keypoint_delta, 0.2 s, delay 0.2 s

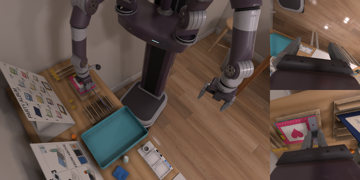R -241 882 598, -1 100 1, 62 1 -79, 21. L 373 656 382, 0 100 0, 82 0 -57, 94. Base. Camera 1765, 5 83 55, 100 -6 0

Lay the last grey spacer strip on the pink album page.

R499503501514499483488499516 L500500500500500500500500500 B500500500
